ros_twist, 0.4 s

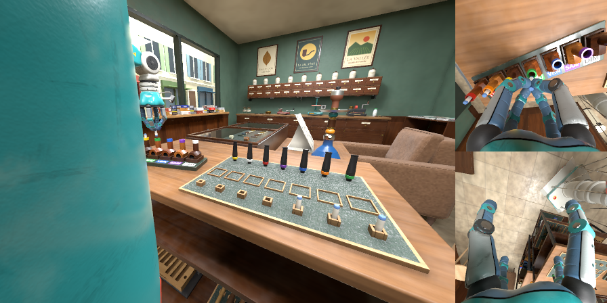R 341 -299 1128, 0 1 -100, 0 100 1, 126, tips 0 -73 123, 72 0 123, 0 72 123, -72 0 123. L 195 716 990, 1 -1 -100, 91 -41 1, 4, tips 0 9 122, 9 0 123, 0 -8 123, -9 0 123. Base. Head 58 16. Camera 126 79 1066, 50 82 -28, 85 -53 0

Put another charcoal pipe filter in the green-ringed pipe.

right_twist: {linear: {x: 0.000, y: 0.000, z: 0.000}, angular: {x: 0.00, y: 0.00, z: 0.00}}
right_gripper: {position: 0.126}
right_thumb: {thumb_x: 0.000, thumb_y: 0.000, thumb_z: 0.000}
right_index: {index_x: 0.000, index_y: 0.000, index_z: 0.000}
right_middle: {middle_x: 0.000, middle_y: 0.000, middle_z: 0.000}
right_ring: {ring_x: 0.000, ring_y: 0.000, ring_z: 0.000}
left_twist: {linear: {x: 0.005, y: -0.001, z: -0.021}, angular: {x: 0.04, y: -0.03, z: -0.15}}
left_gripper: {position: 0.000}
left_thumb: {thumb_x: 0.000, thumb_y: 0.000, thumb_z: 0.000}
left_index: {index_x: 0.000, index_y: 0.000, index_z: 0.000}
left_middle: {middle_x: 0.000, middle_y: 0.000, middle_z: 0.000}
left_ring: {ring_x: 0.000, ring_y: 0.000, ring_z: 0.000}
cmd_vel: {linear: {x: 0.000, y: 0.000}, angular: {z: 0.000}}
head: {pan: 0.00, tilt: 0.00}
